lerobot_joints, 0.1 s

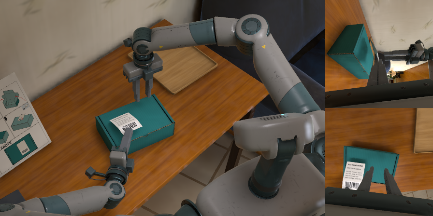R joints 102 12 -112 75 -73 75 58, 691 -37 173, 0 0 -100, 1 -100 0, 34. L joints 69 48 -115 128 131 52 -153, 583 74 145, 77 -63 -9, 12 1 99, 0. Torso joints 698. Base. Camera -268 496 1420, 54 -35 -77, -50 -87 5
{"right_j1.pos": 102.3, "right_j2.pos": 12.4, "right_j3.pos": -111.9, "right_j4.pos": 75.2, "right_j5.pos": -72.8, "right_j6.pos": 74.9, "right_j7.pos": 57.9, "right_grip.pos": 27, "left_j1.pos": 69.1, "left_j2.pos": 48.5, "left_j3.pos": -114.9, "left_j4.pos": 127.5, "left_j5.pos": 131.4, "left_j6.pos": 51.6, "left_j7.pos": -152.5, "left_grip.pos": 0, "t1.pos": 698.3, "forward.pos": 0.0, "left.pos": 0.0, "turn_left.pos": 0.0}

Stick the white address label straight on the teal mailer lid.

{"right_j1.pos": 102.3, "right_j2.pos": 12.4, "right_j3.pos": -111.9, "right_j4.pos": 75.2, "right_j5.pos": -72.8, "right_j6.pos": 74.8, "right_j7.pos": 57.9, "right_grip.pos": 27, "left_j1.pos": 69.4, "left_j2.pos": 39.2, "left_j3.pos": -113.3, "left_j4.pos": 122.5, "left_j5.pos": 136.6, "left_j6.pos": 53.6, "left_j7.pos": -154.6, "left_grip.pos": 0, "t1.pos": 698.2, "forward.pos": -0.1, "left.pos": 0.1, "turn_left.pos": 0.0}
